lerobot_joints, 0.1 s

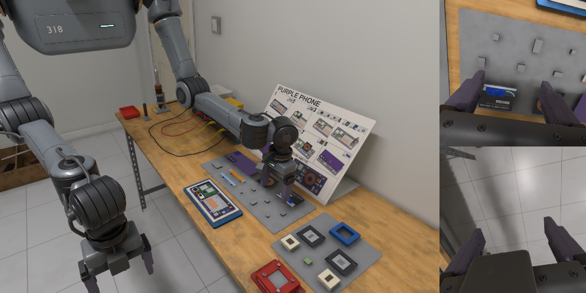R joints 33 -8 -12 57 -1 -91 15, 598 -103 99, 0 0 -100, 0 -100 0, 94. L joints 24 3 9 65 53 -89 30, 522 380 57, -1 0 -100, -100 -3 1, 83. Torso joints 517. Base. Camera 973 -103 603, -73 45 -52, 53 85 -1
{"right_j1.pos": 33.1, "right_j2.pos": -8.0, "right_j3.pos": -12.0, "right_j4.pos": 56.6, "right_j5.pos": -0.5, "right_j6.pos": -90.5, "right_j7.pos": 14.9, "right_grip.pos": 100, "left_j1.pos": 24.2, "left_j2.pos": 2.9, "left_j3.pos": 8.7, "left_j4.pos": 64.6, "left_j5.pos": 52.6, "left_j6.pos": -88.9, "left_j7.pos": 30.1, "left_grip.pos": 88, "t1.pos": 517.0, "forward.pos": 0.0, "left.pos": 0.0, "turn_left.pos": 0.0}

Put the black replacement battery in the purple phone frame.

{"right_j1.pos": 33.0, "right_j2.pos": -7.9, "right_j3.pos": -12.0, "right_j4.pos": 56.7, "right_j5.pos": -0.5, "right_j6.pos": -90.6, "right_j7.pos": 14.9, "right_grip.pos": 100, "left_j1.pos": 28.7, "left_j2.pos": 3.8, "left_j3.pos": 16.1, "left_j4.pos": 56.9, "left_j5.pos": 46.7, "left_j6.pos": -83.7, "left_j7.pos": 29.3, "left_grip.pos": 88, "t1.pos": 516.9, "forward.pos": -0.1, "left.pos": 0.1, "turn_left.pos": 0.0}
